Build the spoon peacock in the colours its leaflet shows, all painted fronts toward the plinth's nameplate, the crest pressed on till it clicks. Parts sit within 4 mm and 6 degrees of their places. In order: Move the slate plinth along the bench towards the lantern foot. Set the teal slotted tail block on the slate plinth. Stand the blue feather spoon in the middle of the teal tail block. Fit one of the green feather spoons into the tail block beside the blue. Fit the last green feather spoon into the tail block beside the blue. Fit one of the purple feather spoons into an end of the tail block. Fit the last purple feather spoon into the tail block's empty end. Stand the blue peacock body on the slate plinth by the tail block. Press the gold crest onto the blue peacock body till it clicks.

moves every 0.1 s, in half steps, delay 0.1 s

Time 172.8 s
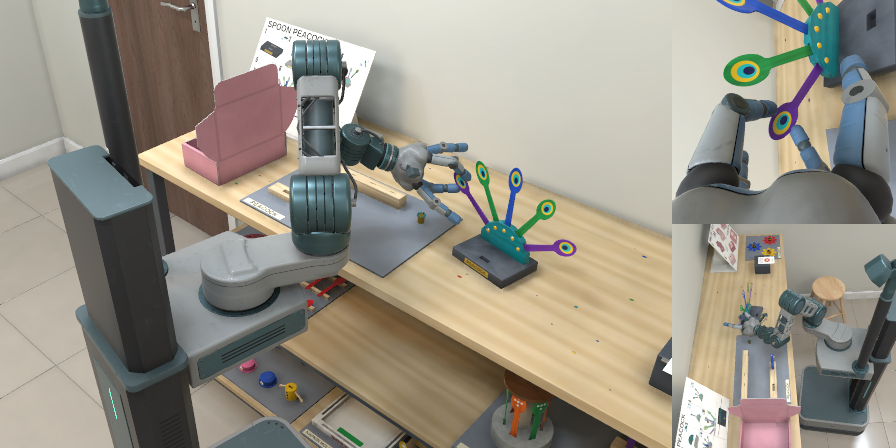C534 R565716605593537501467583545031t500475657i598500656m500525657r402500656e488637580

R500500500
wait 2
R499502501
R497506503t500504498i499500500m500493497
Rt500501499m500498499
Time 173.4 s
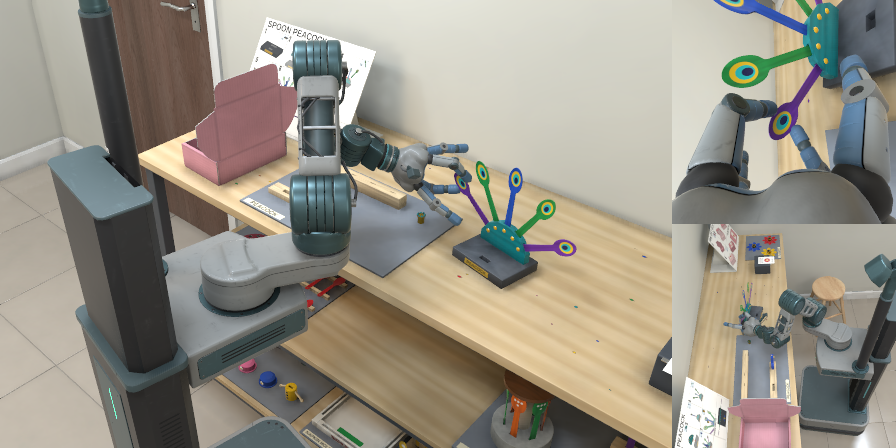C534 R565716605593537501467583545031t500475657i598500656m500525657r402500656e488637580

Rt500499500i501500500m500501500
Rt500497500i501500500m500503500
Rt500495500m500505500
Rt500494500i512500493m500506500r487500493
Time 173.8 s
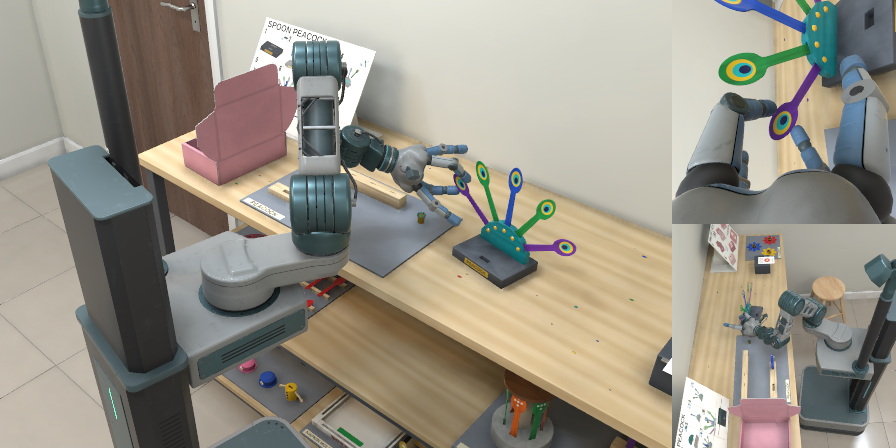C534 R565717605593537501467583545035t500473657i599500656m500527657r402500656e488638581

Ri518500489r482500489
Ri518500488r482500488
Ri514500490m500501500r486500490
Ri510500492r490500492
